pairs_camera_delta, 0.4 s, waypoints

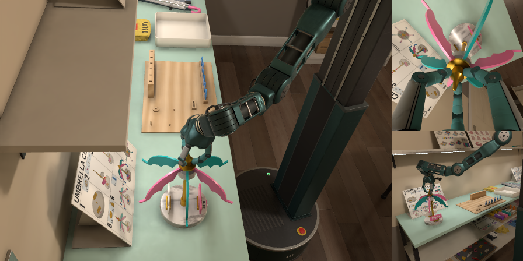R -25 86 1163, -27 69 67, 42 71 -56, 26, tips 0 -22 153, 18 11 152, -17 10 152. Base. Camera 1183, 7 -69 -72

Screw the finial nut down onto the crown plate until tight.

position x=+1 y=-1 z=+1 rotation rx=+3.2 ry=-30.6 rz=-32.4 grip=+6 thumb thumb_x=+0 thumb_y=-2 thumb_z=-1 index index_x=+3 index_y=+1 index_z=+0 middle middle_x=-3 middle_y=+2 middle_z=+0 | base forward=+0 left=+0 turn_left=+0.0
